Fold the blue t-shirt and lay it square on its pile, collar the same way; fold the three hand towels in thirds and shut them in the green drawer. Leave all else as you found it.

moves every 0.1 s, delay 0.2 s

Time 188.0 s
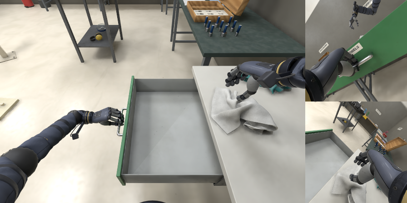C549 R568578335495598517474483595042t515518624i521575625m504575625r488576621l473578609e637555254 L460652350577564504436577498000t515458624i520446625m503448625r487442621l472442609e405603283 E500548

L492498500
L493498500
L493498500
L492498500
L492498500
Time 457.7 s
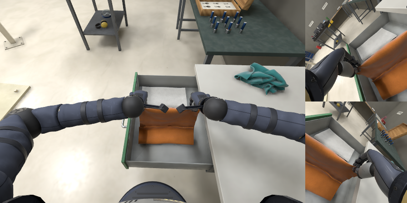C554 R547636342504599510498490600000t516544622i519560625m504558624r487553622l473556609e620580280 L489637344497599510491510401000t515463625i522448626m502449626r488453622l472452609e409591297 E500554

R500481501501500500500 L500480501
R500481500501500500500 L500481500501500500500
R500481501501500500500 L500481500
R500481501501500500500 L500482501501500500500e499490506
R500485500501500500500 L500485500
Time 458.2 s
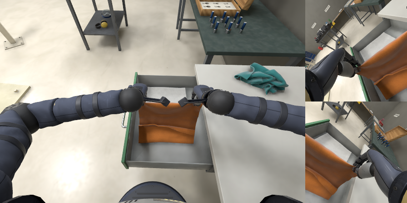C554 R547626342504599512499488599000t516544622i519560625m504558624r487553622l473556609e621575281 L490626344497599512491512401000t515463625i522448626m502449626r488453622l472452609e409587299 E500554

R500490500501500500500 L500490500501500500500
R500495500 L500495500
hold
hold
R500500500
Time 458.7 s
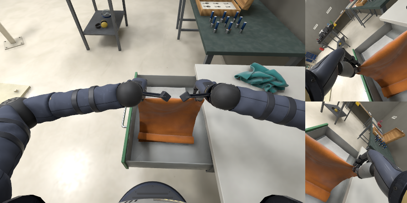C554 R547619342504599514498486599000t516544622i519560625m504558624r487553622l473556609e622573281 L490619344497599514491514401000t515463625i522448626m502449626r488453622l472452609e409584301 E500554

hold
hold
hold
hold
hold
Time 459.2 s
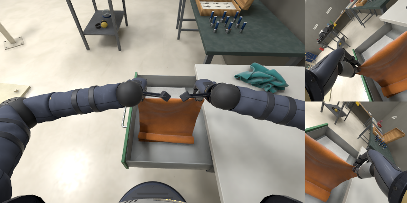C554 R547619342504599514498486599000t516544622i519560625m504558624r487553622l473556609e622573281 L490619344497599514491514401000t515463625i522448626m502449626r488453622l472452609e409584301 E500554

hold
hold
hold
hold
hold
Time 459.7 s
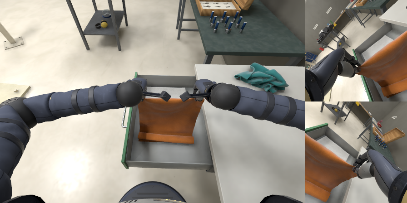C554 R547619342504599514498486599000t516544622i519560625m504558624r487553622l473556609e622573281 L490619344497599514491514401000t515463625i522448626m502449626r488453622l472452609e409584301 E500554

hold
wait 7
R500491500501500500500 L500491500501500500500
R500481500502500500500 L500481500502500500500
R500472500503500500500 L501471500504500500500
R500465500504500499500e502486504 L501465500504500500500
